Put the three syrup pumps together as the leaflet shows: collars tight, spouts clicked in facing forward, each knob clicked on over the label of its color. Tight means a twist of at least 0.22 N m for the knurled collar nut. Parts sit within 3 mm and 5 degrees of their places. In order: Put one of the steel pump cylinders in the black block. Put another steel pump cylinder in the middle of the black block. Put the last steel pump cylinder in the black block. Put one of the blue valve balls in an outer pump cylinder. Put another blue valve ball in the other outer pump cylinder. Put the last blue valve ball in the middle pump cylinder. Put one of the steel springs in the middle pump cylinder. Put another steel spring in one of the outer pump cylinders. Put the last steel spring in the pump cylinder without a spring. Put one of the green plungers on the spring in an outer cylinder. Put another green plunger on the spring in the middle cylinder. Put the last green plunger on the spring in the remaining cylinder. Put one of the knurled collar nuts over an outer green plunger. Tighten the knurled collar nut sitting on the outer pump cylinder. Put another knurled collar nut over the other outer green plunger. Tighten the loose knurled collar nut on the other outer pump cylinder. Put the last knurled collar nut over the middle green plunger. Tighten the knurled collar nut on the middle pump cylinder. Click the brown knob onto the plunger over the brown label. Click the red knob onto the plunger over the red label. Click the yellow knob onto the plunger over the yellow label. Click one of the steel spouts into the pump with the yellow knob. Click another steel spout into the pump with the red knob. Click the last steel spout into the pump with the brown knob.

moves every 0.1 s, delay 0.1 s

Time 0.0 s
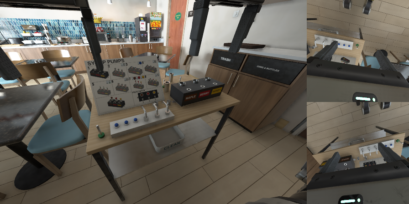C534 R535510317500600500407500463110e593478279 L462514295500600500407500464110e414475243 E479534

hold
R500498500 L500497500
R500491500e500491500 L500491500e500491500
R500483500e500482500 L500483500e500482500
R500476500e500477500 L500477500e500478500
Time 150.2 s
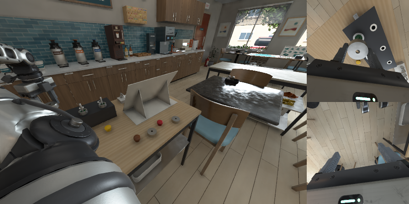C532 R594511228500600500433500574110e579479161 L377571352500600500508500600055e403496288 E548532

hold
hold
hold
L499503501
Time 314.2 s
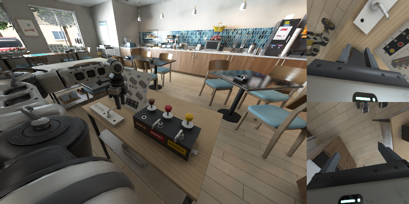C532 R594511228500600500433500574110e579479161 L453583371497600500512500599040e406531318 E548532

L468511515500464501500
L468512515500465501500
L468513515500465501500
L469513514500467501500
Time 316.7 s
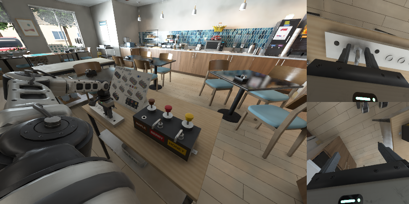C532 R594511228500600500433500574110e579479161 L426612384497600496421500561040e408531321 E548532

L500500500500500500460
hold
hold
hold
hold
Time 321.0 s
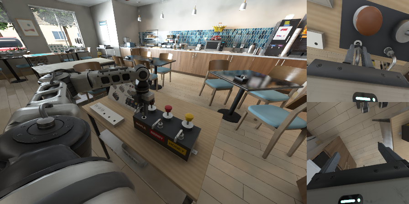C532 R594512228500600500433500574110e580479161 L487587362500600500580500440021e421535333 E548532

L500511500
L500513500
L500515500
L500513500
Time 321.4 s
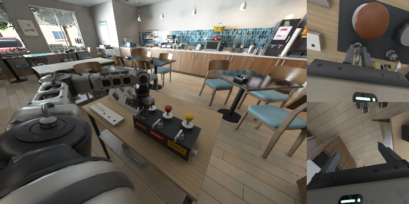C532 R594512228500600500433500574110e579479161 L487593362500600500580500440021e421536333 E548532

L500509500
L500509500
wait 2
L500504500
L500500500
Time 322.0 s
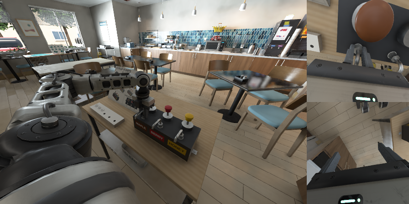C532 R594512228500600500433500574110e580479161 L487594362500600501580500440021e421536333 E548532

L500498500
L500496500
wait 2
L501498500
L501499500500500500510
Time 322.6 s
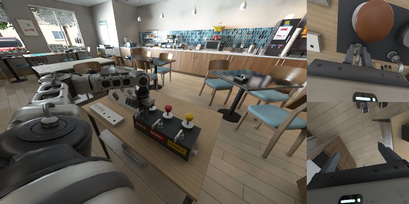C533 R594511228500600500433500574110e579479161 L487594361500600500580500440021e421536332 E548532

hold
hold
L499501500
L499500500
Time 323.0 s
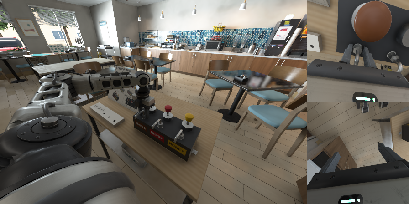C532 R594512228500600500433500574110e579479161 L487593362500600501580500440031e421536333 E548532

L499492499
L500482499
L499471495
L497463489
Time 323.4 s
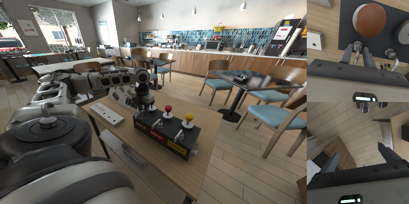C532 R594512228500600500433500574110e580479161 L487588361500600501580500440031e421536332 E548532

L495458479
L493459471499500500540
L491463465499500501540
L490468462499500501540
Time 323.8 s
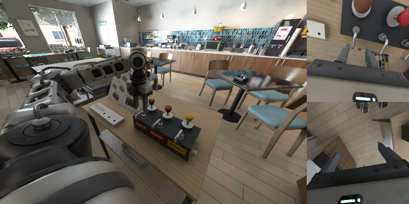C532 R594512228500600500433500574110e579479161 L485571351500600500580500440060e418534330 E548532

L491475465500500500539
L493482470
L495489479
L497494486
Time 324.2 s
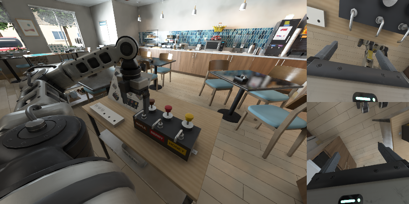C532 R594512228500600500433500574110e580479161 L481561337500600501580500440110e415532328 E548532

L498497493
hold
hold
hold
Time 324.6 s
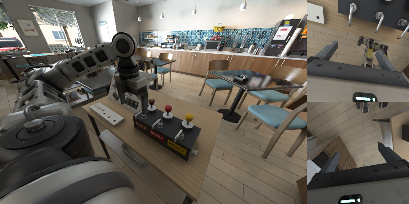C532 R594512228500600500433500574110e580479161 L480559335500600501580500440110e414532327 E548532

hold
hold
hold
hold
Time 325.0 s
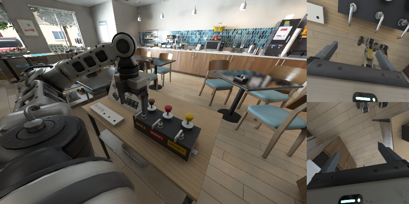C532 R594512228500600500433500574110e580479161 L480560335500600500580500440110e414532327 E548532

hold
hold
hold
hold
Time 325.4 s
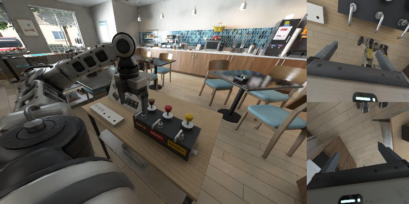C532 R594512228500600500433500574110e579479161 L480560335500600500580500440110e414532327 E548532

done
